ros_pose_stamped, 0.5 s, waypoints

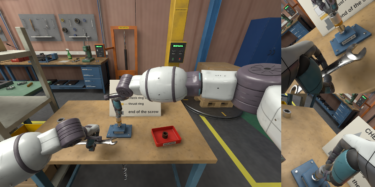R 746 232 163, -1 1 -100, 79 61 0, 6, tips 20 40 152, 24 76 154, 9 56 79. L 593 327 52, 1 6 -100, -98 -20 -2, 6, tips 25 -39 132, 26 -77 135, 9 -55 79. Base. Camera 215 13 592, 88 13 -47, 14 -99 0
right_pose: {position: {x: 0.7464, y: 0.2320, z: 0.1634}, orientation: {x: -0.442, y: -0.897, z: -0.001, w: 0.007}}
right_gripper: {position: 0.0061}
right_thumb: {thumb_x: 0.0201, thumb_y: 0.0396, thumb_z: 0.1525}
right_index: {index_x: 0.0237, index_y: 0.0764, index_z: 0.1544}
right_middle: {middle_x: 0.0089, middle_y: 0.0559, middle_z: 0.0788}
left_pose: {position: {x: 0.5928, y: 0.3265, z: 0.0518}, orientation: {x: -0.776, y: 0.630, z: 0.013, w: 0.026}}
left_gripper: {position: 0.0063}
left_thumb: {thumb_x: 0.0249, thumb_y: -0.0393, thumb_z: 0.1325}
left_index: {index_x: 0.0264, index_y: -0.0768, index_z: 0.1346}
left_middle: {middle_x: 0.0087, middle_y: -0.0553, middle_z: 0.0788}
base: {forward: 0.0000, left: 0.0000, turn_left: 0.000}

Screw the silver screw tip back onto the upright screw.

right_pose: {position: {x: 0.7452, y: 0.2331, z: 0.1634}, orientation: {x: -0.781, y: -0.624, z: -0.002, w: 0.003}}
right_gripper: {position: 0.0000}
right_thumb: {thumb_x: 0.0211, thumb_y: 0.0414, thumb_z: 0.1524}
right_index: {index_x: 0.0237, index_y: 0.0749, index_z: 0.1543}
right_middle: {middle_x: 0.0089, middle_y: 0.0560, middle_z: 0.0787}
left_pose: {position: {x: 0.5930, y: 0.3268, z: 0.0521}, orientation: {x: -0.772, y: 0.634, z: 0.011, w: 0.027}}
left_gripper: {position: 0.0000}
left_thumb: {thumb_x: 0.0259, thumb_y: -0.0490, thumb_z: 0.1280}
left_index: {index_x: 0.0280, index_y: -0.0672, index_z: 0.1302}
left_middle: {middle_x: 0.0086, middle_y: -0.0553, middle_z: 0.0787}
base: {forward: 0.0000, left: -0.0002, turn_left: 0.000}
